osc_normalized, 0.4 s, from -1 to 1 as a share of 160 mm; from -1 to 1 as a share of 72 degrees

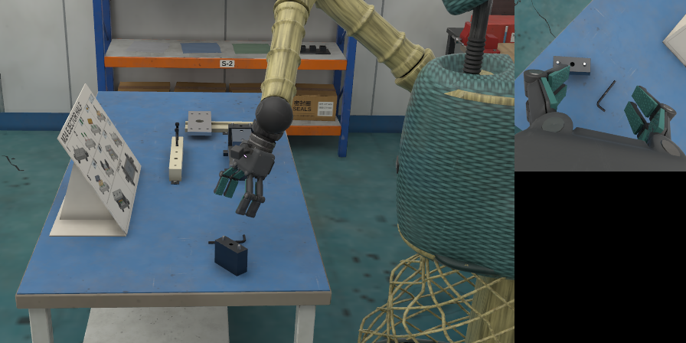R 588 276 130, 34 26 -90, 62 -78 1, 100. Base. Camera 320 1801 922, 13 -90 -42, -99 -16 3

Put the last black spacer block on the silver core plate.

[-0.069, 0.423, -0.066, 0.004, -0.006, 0.181, -0.79, 0.000, 0.000, 0.000]
